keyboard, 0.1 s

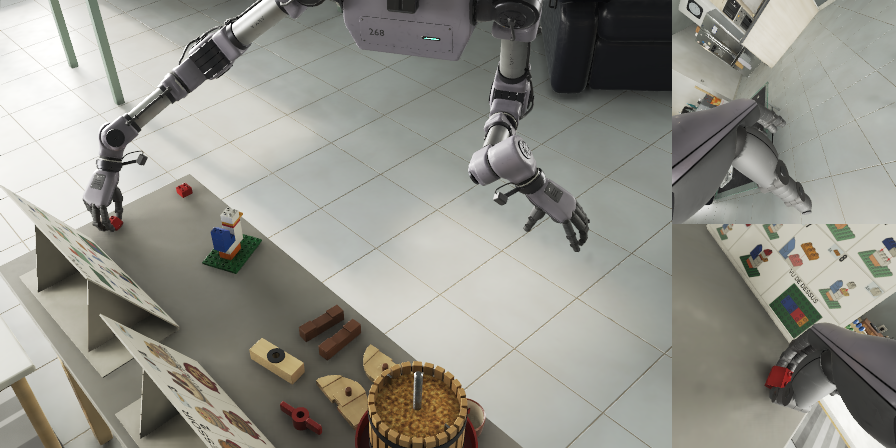R -637 1196 1443, 0 100 0, -36 0 -93, 26, tips 15 25 124, 22 66 125, 5 67 125, -11 40 64, -27 38 58. L 429 1101 1222, 13 98 15, -83 3 55, 96, tips 15 12 123, 26 -105 124, 5 -106 125, -16 -106 122, -40 -102 103. Base. Camera 1212, -3 65 76, 100 5 0

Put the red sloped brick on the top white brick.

R> d1 r9 e1 x15 thumb -1 -2 2 index 0 1 1 ring 0 0 -2
